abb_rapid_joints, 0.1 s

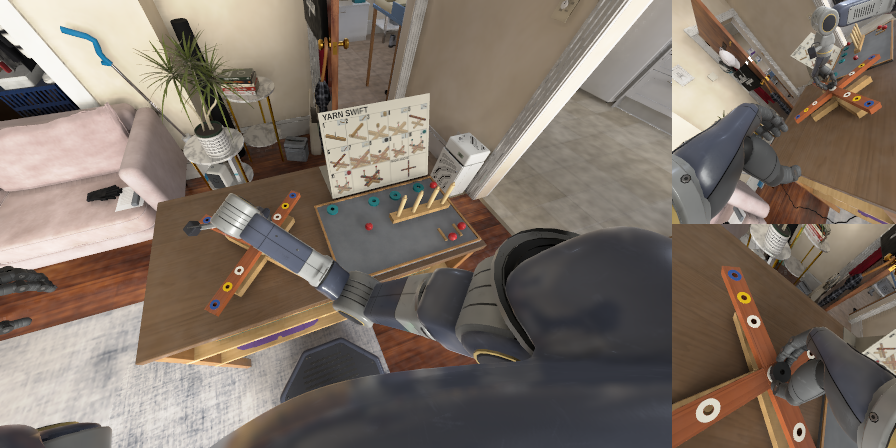R joints -37 36 -7 77 -18 -92 45, 490 88 104, -11 2 -99, 99 -8 -11, 26, tips 15 25 124, 23 66 125, 6 66 125, -10 41 57, -22 41 51. L joints 97 64 -63 73 117 -94 -75, 381 473 244, 26 -31 -91, -58 70 -41, 56, tips 15 -11 125, 21 -82 126, 4 -82 125, -13 -83 122, -27 -84 109. Torso joints 672. Base. Head -19 56. Camera 99 -20 669, 53 -18 -83, -32 -95 0
T_ROB_R: MoveAbsJ [-37.3,36.3,-7.2,77.1,-17.8,-91.7,44.6], vmax, fine, tool0;
T_ROB_R: g_MoveTo 26.0;
T_ROB_R: Set_thumb [14.7,25.3,124.1];
T_ROB_R: Set_index [23.4,66.2,124.6];
T_ROB_R: Set_middle [6.4,66.5,125.0];
T_ROB_R: Set_ring [-10.2,41.3,56.8];
T_ROB_R: Set_little [-21.5,40.6,51.4];
T_ROB_L: MoveAbsJ [97.3,63.7,-62.7,72.7,116.8,-93.7,-75.1], vmax, fine, tool0;
T_ROB_L: g_MoveTo 56.2;
T_ROB_L: Set_thumb [15.0,-11.0,124.7];
T_ROB_L: Set_index [21.1,-82.4,125.7];
T_ROB_L: Set_middle [4.2,-82.1,125.2];
T_ROB_L: Set_ring [-12.6,-82.8,121.8];
T_ROB_L: Set_little [-27.0,-84.3,109.0];
Set_torso [671.7];
Set_base [0.0,0.0,0.0];
Set_head [-18.8,55.9];

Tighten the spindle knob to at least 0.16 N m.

T_ROB_R: MoveAbsJ [-43.2,43.0,-4.1,66.1,-27.8,-101.8,72.3], vmax, fine, tool0;
T_ROB_R: g_MoveTo 11.3;
T_ROB_R: Set_thumb [16.3,42.0,120.1];
T_ROB_R: Set_index [22.5,60.7,123.9];
T_ROB_R: Set_middle [6.4,59.5,123.0];
T_ROB_R: Set_ring [-9.8,41.9,56.1];
T_ROB_R: Set_little [-21.5,41.5,50.5];
T_ROB_L: MoveAbsJ [97.3,63.7,-62.8,72.7,116.8,-93.7,-75.1], vmax, fine, tool0;
T_ROB_L: Set_thumb [14.9,-11.1,124.7];
T_ROB_L: Set_index [21.1,-82.7,125.6];
T_ROB_L: Set_ring [-12.6,-83.0,121.8];
T_ROB_L: Set_little [-27.0,-84.5,109.0];
Set_head [-18.7,55.8];
